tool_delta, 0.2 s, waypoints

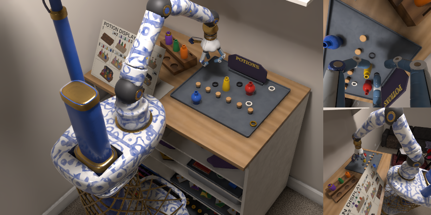R 144 1273 1555, 1 100 3, 70 -3 71, 35, tips 0 -26 133, 22 13 133, -22 13 132. Base. Camera 1409, -5 71 70, 100 7 0

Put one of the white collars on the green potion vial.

R443494499501499496499t500500499i500500500m500499500 B500500500
